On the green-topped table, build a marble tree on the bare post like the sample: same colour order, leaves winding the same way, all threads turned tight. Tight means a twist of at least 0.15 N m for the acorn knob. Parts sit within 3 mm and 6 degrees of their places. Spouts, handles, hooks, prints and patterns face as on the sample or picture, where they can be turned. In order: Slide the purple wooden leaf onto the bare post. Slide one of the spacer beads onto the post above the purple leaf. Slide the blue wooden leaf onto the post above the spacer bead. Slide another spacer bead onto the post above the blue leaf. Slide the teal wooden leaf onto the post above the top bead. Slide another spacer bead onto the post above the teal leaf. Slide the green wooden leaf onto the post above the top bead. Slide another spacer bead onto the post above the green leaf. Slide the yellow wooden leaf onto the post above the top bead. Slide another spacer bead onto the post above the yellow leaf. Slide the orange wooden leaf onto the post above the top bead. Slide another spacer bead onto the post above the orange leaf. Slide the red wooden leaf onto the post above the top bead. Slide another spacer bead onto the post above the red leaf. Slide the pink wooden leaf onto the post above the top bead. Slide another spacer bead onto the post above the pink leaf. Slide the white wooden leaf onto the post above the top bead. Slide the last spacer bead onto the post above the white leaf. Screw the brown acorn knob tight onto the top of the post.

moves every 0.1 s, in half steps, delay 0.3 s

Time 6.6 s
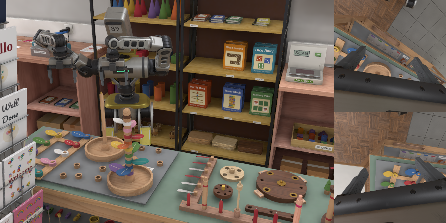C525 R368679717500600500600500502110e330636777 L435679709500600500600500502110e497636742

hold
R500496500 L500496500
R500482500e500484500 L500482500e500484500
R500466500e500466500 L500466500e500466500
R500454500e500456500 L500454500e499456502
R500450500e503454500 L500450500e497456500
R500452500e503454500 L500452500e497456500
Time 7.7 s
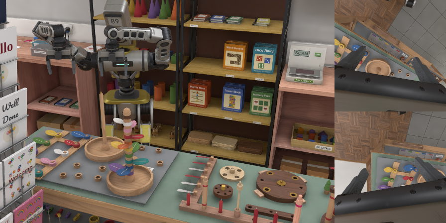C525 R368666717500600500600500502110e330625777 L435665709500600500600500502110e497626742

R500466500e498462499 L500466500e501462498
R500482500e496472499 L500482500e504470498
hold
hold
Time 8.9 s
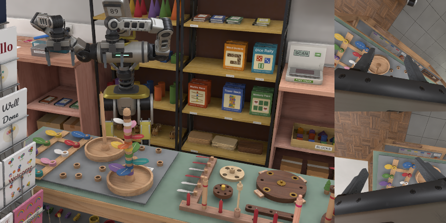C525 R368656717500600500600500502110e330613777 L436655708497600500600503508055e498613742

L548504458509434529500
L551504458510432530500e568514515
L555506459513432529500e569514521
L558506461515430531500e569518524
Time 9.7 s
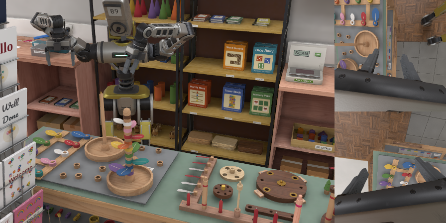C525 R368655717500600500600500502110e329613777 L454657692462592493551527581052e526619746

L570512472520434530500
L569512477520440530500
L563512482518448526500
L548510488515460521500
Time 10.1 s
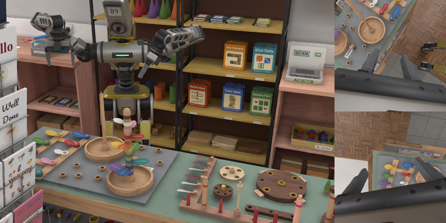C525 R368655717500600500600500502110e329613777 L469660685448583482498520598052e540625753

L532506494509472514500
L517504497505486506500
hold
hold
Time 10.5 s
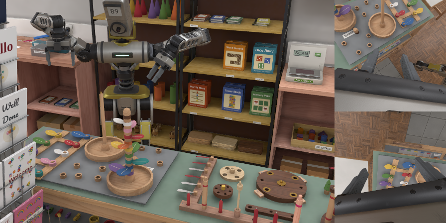C525 R368655717500600500600500502110e329613777 L482662681441576471458503591052e549630760

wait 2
R496498499498504499500
R487498498497510498500
R476498495495518496500
R468498493494526495500e489506522
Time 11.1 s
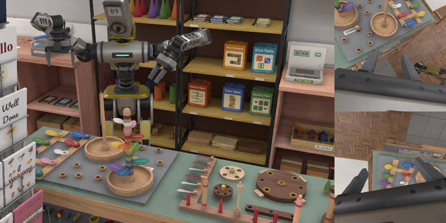C525 R368655717500600500600500502110e330613777 L484663681441575469453499588052e550631761

R459498495492532494500e486506529
R452498494490538493500e481512533
R445500494490544490500e477518535
R439504495488550486500e475524541
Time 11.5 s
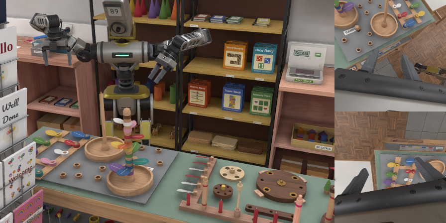C525 R363655716502600496599497489110e327614780 L484663681441575469453500588052e550631761

R434508496487554483500e472530541
R431514496490556480500e470538540
R429522495492560477500e472542539
R432528495492562474500e473548537
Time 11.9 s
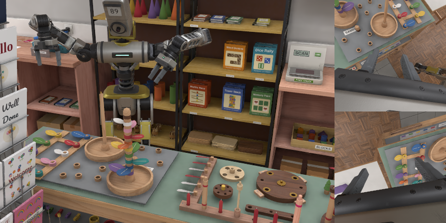C525 R353655715507599489592490463110e323618787 L484663681441575469453500588052e550631761

R436536493493562472500e472554531
R443544490495560469500
R453552486498558466500
R465558480500558466500e480564507
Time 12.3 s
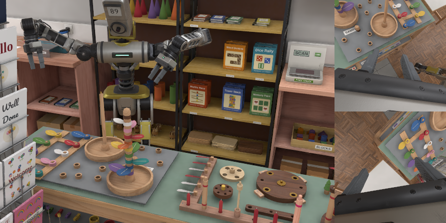C525 R337660713516595475560470426110e316627796 L484663681441575469453500588052e550631761

R477560473504554464500e482564497
R490564466504550464500e485564487
R504564458506546465500e488562479
R517560453510542466500e491558468
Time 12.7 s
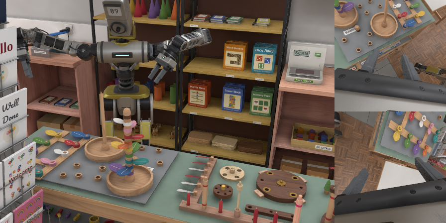C525 R326670710526589464514459410110e311641800 L484663681441575469453500588052e550631761

R530556450511538468500e494552461
R542552446511534471500e498546459 Le499494502
R549544444512532474500e502540454
R553536445512528477500e507528450 Le499492502
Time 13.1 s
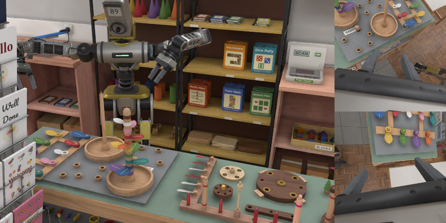C525 R327684702536583457472466410110e308654795 L484663681441575469453500588052e550631761

R556530447510524480500e507520450
R563520445510522483500e510512446 Le499500502
R562516449509520487500e511506448
R554510458509518492500e510498456 L501500498
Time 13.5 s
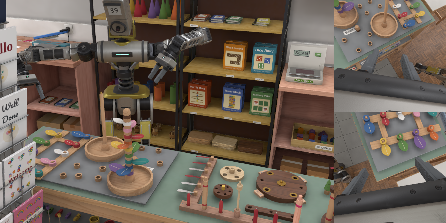C525 R336694690542579456447482417110e309663786 L484663681441575469453500588052e550629761

R550508462508516493500e512494457
R545502466505514494500e511488461
R539502471504512495500e510488470
R532498477504510498500e510488470
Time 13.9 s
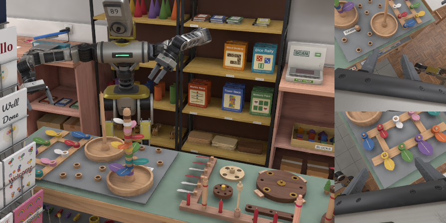C525 R349697679543578455433494426110e311665774 L484663681441575469453500588052e550630761

R527498480504508498500e509492474
R521498485503506500500e507492480
R514498488500506500500e506490489 Le500500500
R510498493500504500500
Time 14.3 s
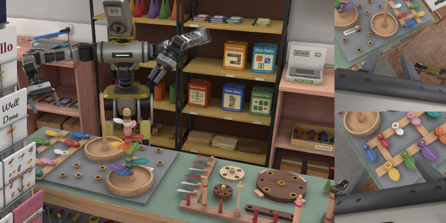C525 R358697673541578454427499432110e314662767 L484663681441575469453500588052e550630761

hold
hold
hold
B503500500
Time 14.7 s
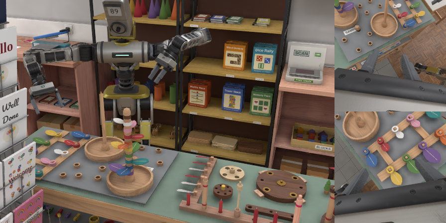C525 R362697670540579453424500435110e315660764 L484663681441575469453500588052e550630761

B512500499
B525500498
B538500497
B550500496
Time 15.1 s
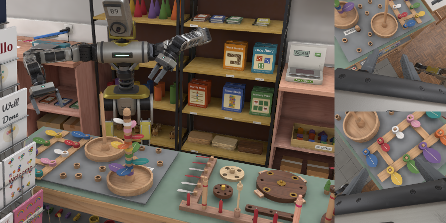C525 R362697670540579453424500435110e315660763 L484662680441575469453500588052e550630761

B557500495
B561500495
B561499496
B558499496
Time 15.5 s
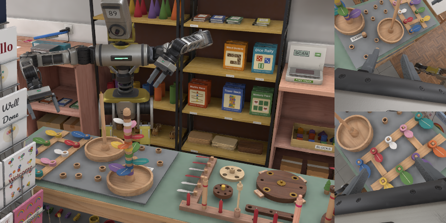C525 R361697653539579453423500436110e315660749 L483662662441575469454500589052e550630745

B552500496
B542500496
B529500497
B515500499
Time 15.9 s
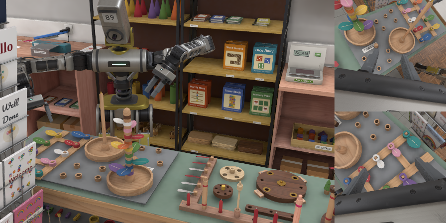C525 R359697630539579452422500437110e314660725 L481663638440575470455499589052e549630717

hold
hold
hold
hold
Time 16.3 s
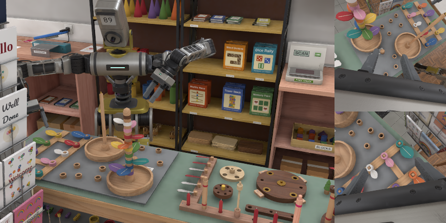C525 R358697617538579452422500438110e314660712 L480663624440575471456499590052e548630702

hold
hold
R500500500
hold
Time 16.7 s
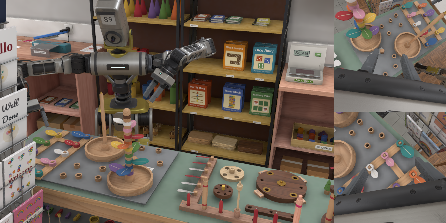C525 R358697618538579452422500438110e314660713 L480663625440575471456500590052e549630703

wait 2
R492520511498500499460
R484542525495498496460
R473562540490498490460
R467572548486496485478
R468574546486496485500
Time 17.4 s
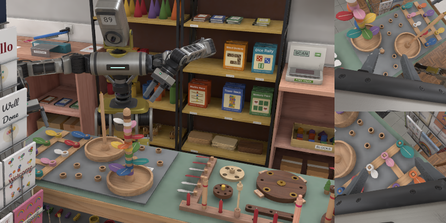C525 R357698618538579452422500438104e314661713 L480663624440575471456500590052e549630703

R474568538488498486500
R483554527492498491500
R487538518494498495500
R494520508
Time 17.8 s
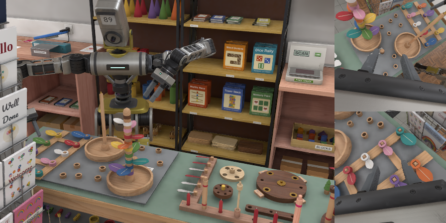C525 R351713628546570446423501436052e309664727 L480663625440575471456500590052e549630703

hold
hold
hold
hold
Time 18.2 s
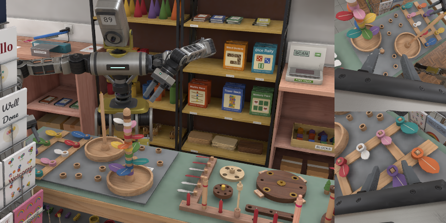C525 R348721632550565443424502435052e309665731 L480663624440575471456500590052e549630703

R505516496501500498500
R509532492
R508538493
R502532497
R500522500
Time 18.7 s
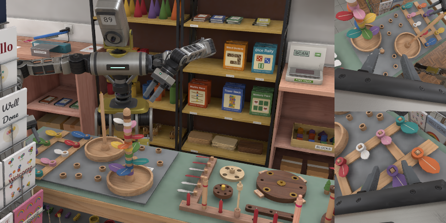C525 R348722632550565443424502435052e309666731 L480663624440575471456500590052e549630703

R500514500
R501508498
hold
R500500500
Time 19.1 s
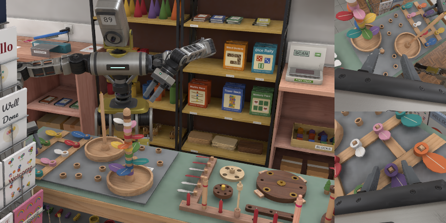C525 R350729631551565444424503435052e309668728 L480663624440575471456500590052e549630703

R499498502500500500460
R499498502500500500460
R500500500500500500460
R500500500500500500490
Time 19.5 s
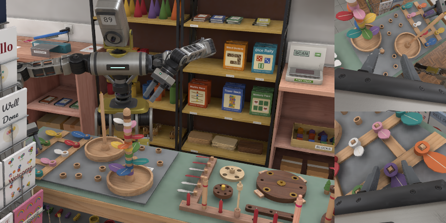C525 R350731630551565444424503435052e310668727 L480663624440575471456500590052e549630703

R500500500500500500490
R500500500500500500490
R500500500502498501500
R500496500504498505500
R500486500503500510500
R500470500
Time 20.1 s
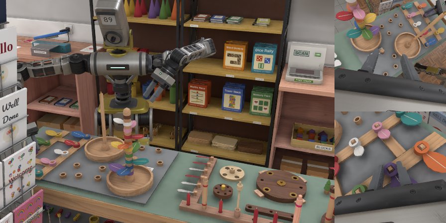C525 R350730631551565444424503435030e310668728 L480663624440575471456500590052e549630703

R504456501
R522444501
R542434504
R558428505500498500500
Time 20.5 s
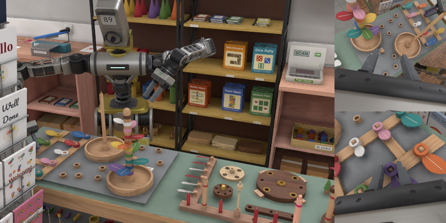C525 R350727631548569445424500435030e309667728 L480663624440575471456500590052e549630703

R567424507
R571426508
R572428511501498498500
R574430515501496498500e504484478 Le500500500
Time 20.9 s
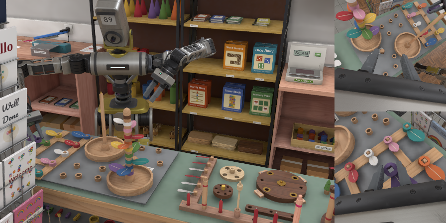C525 R357714631548568445425500434030e309665729 L480663624440575471456500590052e549630703

R574432517500496500500
R574430517
R574432517500498500500
R575432516
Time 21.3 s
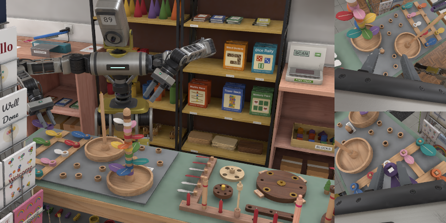C525 R371700633549569446426501433030e310662726 L480663624440575471456500590052e549630703

R574430515501498498500
R574430515
R574430515500498500500
R574430515e533460445
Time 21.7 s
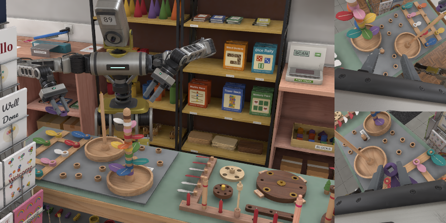C525 R387685637549569447427500432030e312659718 L480663624440575471456500590052e549630703

R573432512500498500500e539452447
R569438511
R563446509
R548458506498498499500
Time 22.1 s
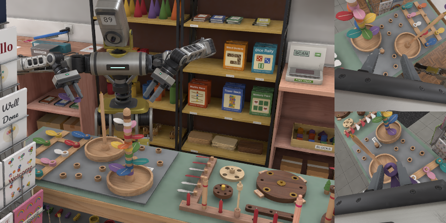C525 R405668641550569448428500431030e318652706 L480663624440575471456500590052e549630703

R533474502
R516488499
R506496499
hold
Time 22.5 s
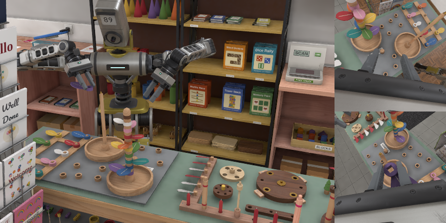C525 R417657643550569448428500431030e327643696 L480663624440575471456500590052e549630703

hold
R524504488
R546508474501500498500
R551510471
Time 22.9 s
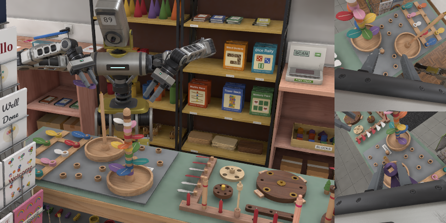C525 R420655643551568448429500430030e328642695 L480663624440575471456500590052e549630703

R539508477
R521512488
R508518496
R502522501
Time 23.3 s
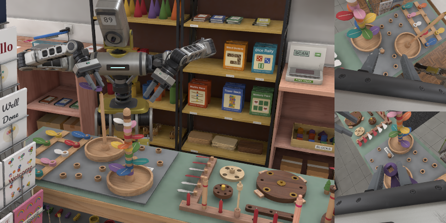C525 R429656638551569449429501430030e334641689 L480663624440575471456500590052e549630703

R499526502
R500536500
R500548500
R500560500e492520501
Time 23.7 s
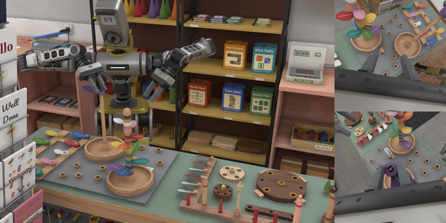C525 R431659637552568448429501430030e336642687 L480663624440575471456500590052e549630703

R500574500
R500588500
R500600500
R500604500
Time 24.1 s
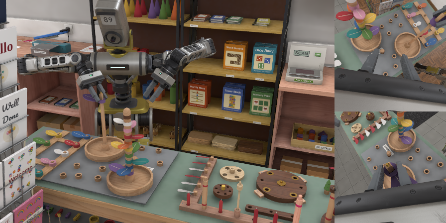C525 R430669637552568448429501430030e335646687 L480663624440575471456500590052e549630703

R498602499
R500602500e497548500 Le500500500
R500602500e500546500
R500590500
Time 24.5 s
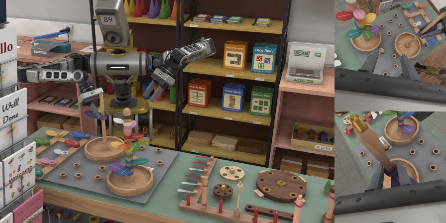C525 R430693637552568448429501430030e333656687 L480663624440575471456500590052e549630703

R500576500
R499558502
R500542500
R500526500
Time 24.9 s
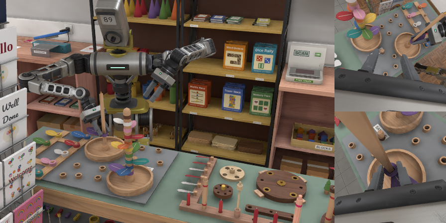C525 R431713637552568448429501430030e333667687 L480663624440575471456500590052e549630703

R500514500500500500518
hold
hold
R500500500
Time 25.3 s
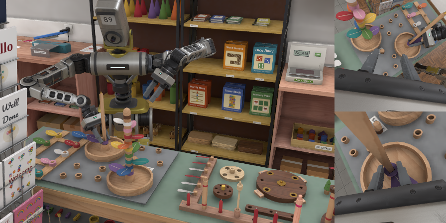C525 R431721637552568448429501430036e334673687 L480663624440575471456500590052e549630703

hold
R500496500
R499490502
R494478505
R483468513e482474511
R460462518
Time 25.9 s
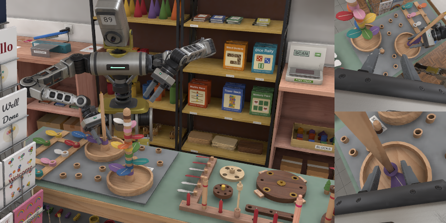C525 R431721637552568448429501430048e334673687 L480663624440575471456500590052e549630703

R441464513500502500500
R431472482
R436482448502502501500
R460494419502504501500
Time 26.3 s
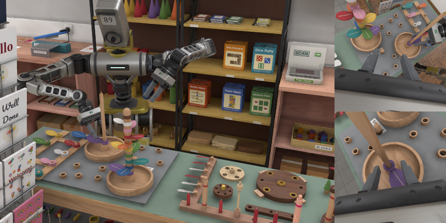C525 R424714640552568448428501430048e330669690 L480663624440575471456500590052e549630703

R488502405e526490467
R510508398e548496448
R522512399e555502446
R531518404e563506445
